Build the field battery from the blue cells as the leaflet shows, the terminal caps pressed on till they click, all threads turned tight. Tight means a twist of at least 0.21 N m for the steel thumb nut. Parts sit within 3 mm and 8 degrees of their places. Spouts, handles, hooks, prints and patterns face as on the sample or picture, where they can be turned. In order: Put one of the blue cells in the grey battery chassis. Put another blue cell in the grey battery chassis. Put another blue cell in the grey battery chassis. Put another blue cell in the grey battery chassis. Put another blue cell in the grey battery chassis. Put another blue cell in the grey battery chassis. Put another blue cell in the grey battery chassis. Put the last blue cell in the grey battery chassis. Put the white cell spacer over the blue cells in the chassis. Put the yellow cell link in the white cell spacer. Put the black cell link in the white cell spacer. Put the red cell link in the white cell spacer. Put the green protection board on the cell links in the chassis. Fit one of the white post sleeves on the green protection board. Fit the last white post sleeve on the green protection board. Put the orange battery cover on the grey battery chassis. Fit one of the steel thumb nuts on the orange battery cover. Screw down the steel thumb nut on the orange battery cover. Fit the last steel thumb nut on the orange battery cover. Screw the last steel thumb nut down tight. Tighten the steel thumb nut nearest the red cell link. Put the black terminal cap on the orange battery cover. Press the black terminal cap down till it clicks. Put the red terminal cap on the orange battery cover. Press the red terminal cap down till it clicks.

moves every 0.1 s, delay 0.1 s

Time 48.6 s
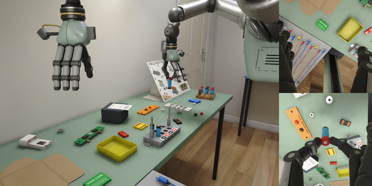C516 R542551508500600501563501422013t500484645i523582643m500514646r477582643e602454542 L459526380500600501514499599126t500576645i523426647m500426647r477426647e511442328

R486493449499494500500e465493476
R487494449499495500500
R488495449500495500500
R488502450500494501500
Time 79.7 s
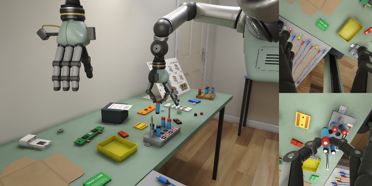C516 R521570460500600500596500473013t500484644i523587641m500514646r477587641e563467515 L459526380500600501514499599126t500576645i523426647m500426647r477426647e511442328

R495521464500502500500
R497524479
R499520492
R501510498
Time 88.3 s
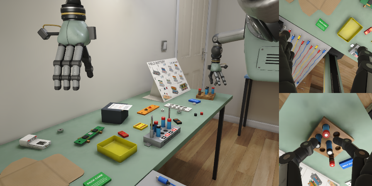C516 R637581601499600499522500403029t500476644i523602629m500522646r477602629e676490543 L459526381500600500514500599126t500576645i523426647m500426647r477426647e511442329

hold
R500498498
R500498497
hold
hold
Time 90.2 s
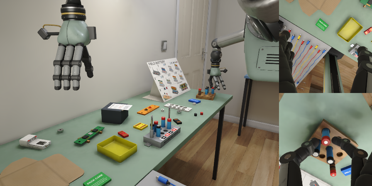C516 R637589601500600500521500402025t500478644i523602629m500520646r477602629e674490544 L459526381500600500514500599126t500576645i523426647m500426647r477426647e511442329

Rt500503500m500496500
Rt500503500m500496500
Rt500503501m500496500
Rt500499501m500499500
Rt500504499i500499501m500492497r500499501
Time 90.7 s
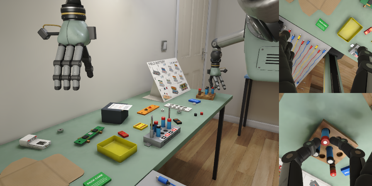C516 R637589601500600500521500402016t500482645i523602629m500515647r477602629e674490544 L459526381500600500514500599126t500576645i523426647m500426647r477426647e511442329

Rt500508496i500495504m500486493r500495504
Rt500512495i500494505m500481492r500494505
R500495499i500494505m500483493r500494505
R500487499t500512496i500494505m500483493r500494505
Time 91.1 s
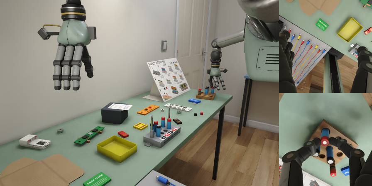C516 R637589601500600500521500402013t500482644i523599633m500513646r477599633e674490544 L459526381500600500514500599126t500576645i523426647m500426647r477426647e511442329

R498482506i500494505r500494505
R493482518i500493505r500493505
R485486528
R475489532
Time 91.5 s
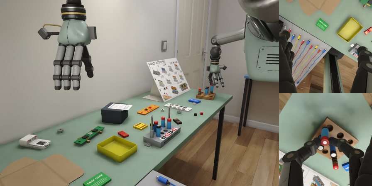C516 R636583605500600500521500402013t500483644i523592638m500513646r477592638e671489545 L459526380500600500514500599126t500576645i523426647m500426647r477426647e511442329

R466491520i500497502r500497502
R460492495t500512495i500496502r500496502
R460492475
R461492466
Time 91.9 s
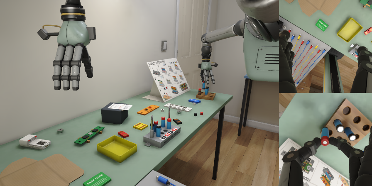C516 R622580613501600500521500402013t500483644i523588641m500513646r477588641e656486551 L458526381500600500514500599126t500576645i523426647m500426647r477426647e511442329

R463494463i500497502r500497502
R463495463i500496502r500496502
R462495463
R463495464
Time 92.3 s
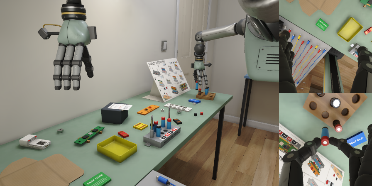C516 R607577600500600501521501402013t500483644i523584642m500513646r477584642e657485551 L459526380500600500514500599126t500576645i523426647m500426647r477426647e511442329

R463495463
R463495463i500498501r500498501
R463495463e478494504
R463495463e474493504
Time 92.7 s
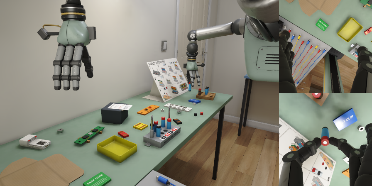C516 R590576584501600501521501402013t500483644i523581644m500513646r477581644e651485552 L459526381500600500514500599126t500576645i523426647m500426647r477426647e511442329

R463494464e471490503
R463495463e470490503
R464494463e467491501
R466494461e465486499
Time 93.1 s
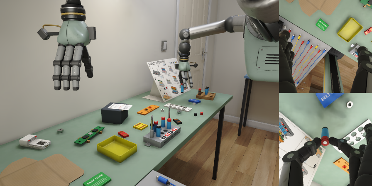C516 R571574566500600500521500402013t500483644i523579645m500513646r477579645e639481554 L459526381500600500514500599126t500576645i523426647m500426647r477426647e511441329

R468493460e467488498
R470492458500499501500e466490496
R473493456e466486494
R475491455e465486492
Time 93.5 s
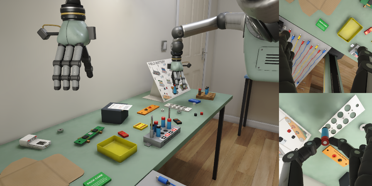C516 R556571549500600500522500402013t500483644i523579645m500513646r477579645e625476553 L459526381500600500514500599126t500576645i523426647m500426647r477426647e511442329

R477490453e467491492
R480491452e466493490
R483491451e466485487
R485489451e467483485
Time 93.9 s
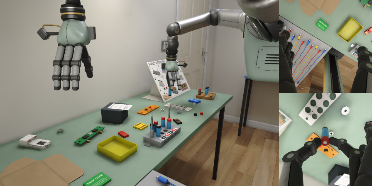C516 R545568528500600500522500402013t500483644i523579645m500513646r477579645e611471550 L459526380500600500514500599126t500576645i523426647m500426647r477426647e511442329

R488488451e469489485
R491489450e470492484
R492489449e469486480
R492489450500500501500e468483476
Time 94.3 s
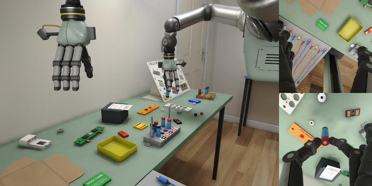C516 R539563506500600500522500402013t500483644i523579645m500513646r477579645e597464543 L459526380500600500514500599126t500576645i523426647m500426647r477426647e511442328

R492488450e469485475
R492489450e469491474
R492490449e469495473
R492491449e470496472
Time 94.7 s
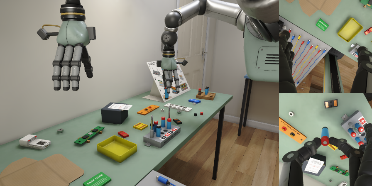C516 R535559484500600501522501402013t500483644i523579645m500513646r477579645e583458532 L459526380500600501514499599126t500576645i523426647m500426647r477426647e511442328

R492495450e469498467
R492502451e469503466
R491512453e470510467
R491524458e471518467
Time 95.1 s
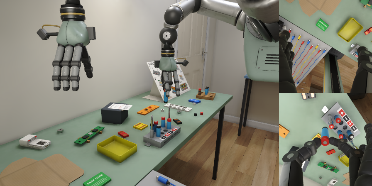C516 R531557462500600501522501402013t500483644i523579645m500513646r477579645e569457518 L459526380500600501514499599126t500576645i523426647m500426647r477426647e511442329

R492534467e475524472
R492540474e478529475
R494537481e483528479
R497530487e489522486
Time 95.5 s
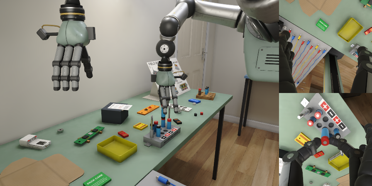C516 R527569447501600501522501402013t500483644i523579645m500513646r477579645e557467504 L459526380500600501514499599126t500576645i523426647m500426647r477426647e511442329

R499518492e494513491
R500507497
hold
R502499501
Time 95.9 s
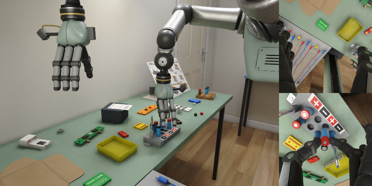C516 R525580442500600501522501402013t500483644i523579645m500513646r477579645e554473499 L459526380500600501514499599126t500576645i523426647m500426647r477426647e511442329

hold
hold
hold
R502499502
hold
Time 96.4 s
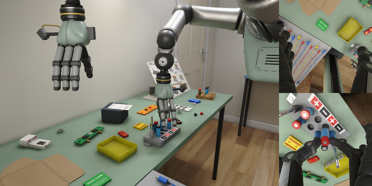C516 R525580442500600500522500402013t500483644i523579645m500513646r477579645e554473500 L459526380500600501514499599126t500576645i523426647m500426647r477426647e511442329

hold
hold
R501500500
R501502500
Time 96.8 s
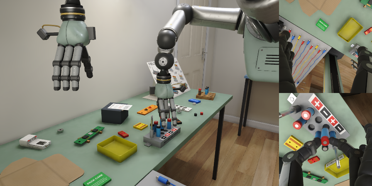C516 R525580442500600500522500402013t500483644i523579645m500513646r477579645e554473500 L459526380500600501514499599126t500576645i523426647m500426647r477426647e511442329

R502504499
R502505499
R502504500
R502504500
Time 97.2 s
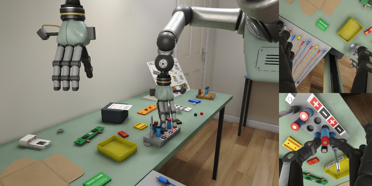C516 R525583442500600500522500402013t500483644i523579645m500513646r477579645e553474499 L459526380500600501514499599126t500576645i523426647m500426647r477426647e511442329

R501504500
R501505500
R502505500
R502504500
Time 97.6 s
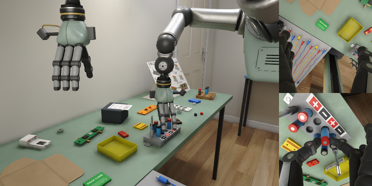C516 R525585442500600500522500402013t500483644i523579645m500513646r477579645e553476499 L459526380500600501514499599126t500576645i523426647m500426647r477426647e511442329

R501504500
R501504500
R501504500t500512495i500499500m500484494r500499500
R501504501
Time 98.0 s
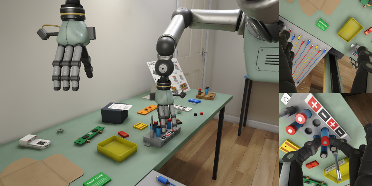C516 R525587442500600500522500402013t500483644i523579645m500513646r477579645e553478499 L459526380500600501514499599126t500576645i523426647m500426647r477426647e511442329

R502504501
R502504501
R501503500
R501499500
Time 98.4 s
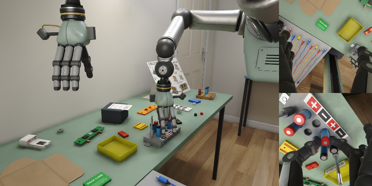C516 R525589442500600500522500402013t500484644i523578645m500514646r477578645e553479499 L459526380500600501514499599126t500576645i523426647m500426647r477426647e511442329

hold
hold
R502499501i500499500m500482493r500499500
hold
